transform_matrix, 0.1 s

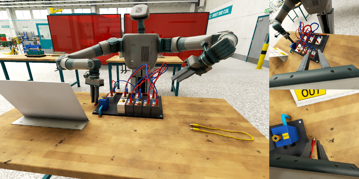R 492 -280 893, 11 -4 -99, -37 -93 0, 22. L 584 244 1105, -50 -56 -66, -53 80 -28, 34. Base. Camera 1347 117 1327, -93 -12 -36, -13 99 0
right matrix: 0.924 -0.366 0.112 0.492 -0.363 -0.931 -0.043 -0.280 0.120 -0.001 -0.993 0.893; gripper: 0.022
left matrix: -0.682 -0.530 -0.503 0.584 -0.208 0.801 -0.561 0.244 0.701 -0.278 -0.657 1.105; gripper: 0.034
base: 0.000 0.000 0.000

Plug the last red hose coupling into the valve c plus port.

right matrix: 0.927 -0.358 0.112 0.492 -0.355 -0.934 -0.042 -0.279 0.119 -0.001 -0.993 0.881
left matrix: -0.682 -0.530 -0.503 0.585 -0.208 0.801 -0.562 0.244 0.701 -0.279 -0.657 1.105
